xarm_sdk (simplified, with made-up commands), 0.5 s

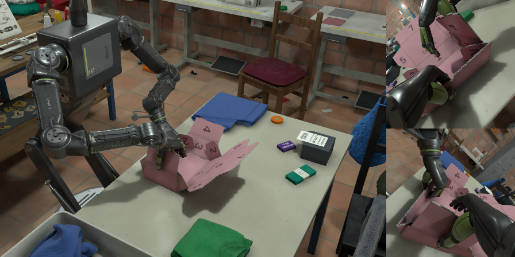R 466 -69 88, 2 9 -100, 14 99 9, 89, tips 16 -11 122, 21 93 126, 4 93 126, -13 94 122, -27 91 108. L 389 20 20, 6 -11 -99, -95 30 -9, 0, tips 17 -41 123, 21 -54 125, 4 -51 123, -13 -50 122, -28 -52 109. Base. Camera 1169 -1151 1059, -41 73 -54, 87 50 2
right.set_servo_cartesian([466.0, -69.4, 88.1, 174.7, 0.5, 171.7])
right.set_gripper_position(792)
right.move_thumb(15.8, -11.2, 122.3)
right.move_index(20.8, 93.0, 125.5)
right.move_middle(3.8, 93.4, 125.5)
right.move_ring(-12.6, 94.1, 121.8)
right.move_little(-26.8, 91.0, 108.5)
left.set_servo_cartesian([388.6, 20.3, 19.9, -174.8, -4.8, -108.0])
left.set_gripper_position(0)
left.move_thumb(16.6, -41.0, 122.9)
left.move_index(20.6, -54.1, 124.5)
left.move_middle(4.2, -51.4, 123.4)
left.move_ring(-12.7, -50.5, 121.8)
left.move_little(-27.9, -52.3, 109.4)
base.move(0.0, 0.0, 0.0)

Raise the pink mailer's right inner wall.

right.set_servo_cartesian([448.2, -121.9, 155.1, 176.4, -1.6, 167.5])
right.set_gripper_position(597)
right.move_thumb(14.9, 4.7, 125.1)
right.move_index(20.7, 86.4, 125.4)
right.move_middle(3.8, 87.2, 124.5)
right.move_ring(-12.6, 83.7, 121.8)
right.move_little(-28.0, 85.9, 108.8)
left.set_servo_cartesian([384.5, 19.2, 4.4, -176.2, -4.5, -108.0])
left.move_thumb(19.0, -65.4, 111.5)
left.move_index(19.9, -40.0, 118.6)
left.move_middle(4.5, -46.7, 121.6)
left.move_ring(-12.6, -51.0, 121.6)
left.move_little(-27.9, -52.2, 109.4)
base.move(0.1, 0.1, 0.0)
